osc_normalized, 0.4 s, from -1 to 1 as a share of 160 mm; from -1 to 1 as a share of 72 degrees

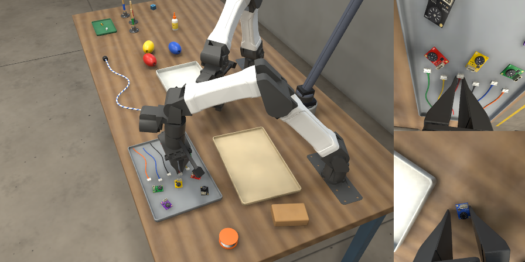R 268 -132 14, -4 -14 -99, -76 64 -6, 36. L 493 148 17, 3 -19 -98, 100 10 1, 11. Camera 643 844 834, -21 -70 -68, -95 30 -2

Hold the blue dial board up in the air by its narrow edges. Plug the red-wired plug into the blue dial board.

[0.010, 0.036, 0.061, 0.016, -0.018, 0.000, 0.05, 0.000, 0.000, 0.000, 0.000, 0.000, 0.000, 0.82]
